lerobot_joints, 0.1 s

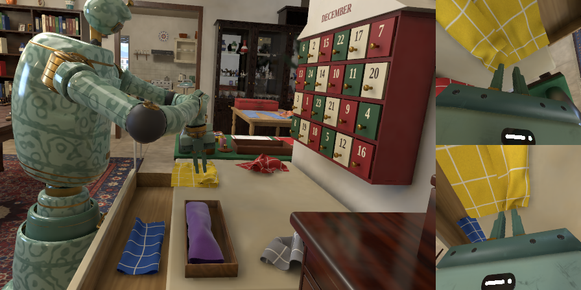R joints 81 40 -77 114 99 -108 15, 511 -150 810, 16 4 -99, 99 0 16, 14. L joints 81 29 -75 104 109 -122 -26, 518 112 811, 5 3 -100, -67 75 -1, 20. Torso joints 223. Base. Camera 443 -1159 1118, 12 97 -21, 99 -11 6
{"right_j1.pos": 80.5, "right_j2.pos": 40.4, "right_j3.pos": -77.2, "right_j4.pos": 114.4, "right_j5.pos": 99.4, "right_j6.pos": -108.4, "right_j7.pos": 15.4, "right_grip.pos": 13, "left_j1.pos": 80.6, "left_j2.pos": 28.8, "left_j3.pos": -75.1, "left_j4.pos": 103.9, "left_j5.pos": 109.0, "left_j6.pos": -121.7, "left_j7.pos": -25.7, "left_grip.pos": 18, "t1.pos": 222.7, "forward.pos": 0.0, "left.pos": 0.0, "turn_left.pos": 0.0}

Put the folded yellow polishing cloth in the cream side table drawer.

{"right_j1.pos": 81.5, "right_j2.pos": 39.1, "right_j3.pos": -77.6, "right_j4.pos": 111.8, "right_j5.pos": 101.7, "right_j6.pos": -109.3, "right_j7.pos": 14.7, "right_grip.pos": 13, "left_j1.pos": 81.3, "left_j2.pos": 28.7, "left_j3.pos": -75.6, "left_j4.pos": 102.5, "left_j5.pos": 109.2, "left_j6.pos": -120.6, "left_j7.pos": -20.0, "left_grip.pos": 18, "t1.pos": 222.7, "forward.pos": 0.0, "left.pos": 0.1, "turn_left.pos": 0.0}
